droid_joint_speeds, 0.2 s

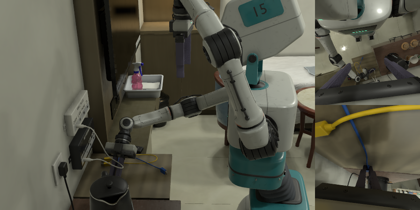R joints 61 9 -63 46 104 -61 -73, 589 74 17, 1 79 -62, -100 2 0, 11. L joints 160 8 -109 69 -23 110 -119, 304 29 508, 0 0 -100, 0 100 0, 128. Torso joints 336. Base. Camera 108 1191 909, 22 -88 -42, -97 -23 -4

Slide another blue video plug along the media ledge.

[-0.11, 0.39, 0.00, 0.70, -0.04, -0.09, 0.20, 1.00, 0.00, 0.00, 0.00, 0.00, 0.00, 0.00, 0.00, 0.00, 0.000, 0.000, 0.000, 0.00]
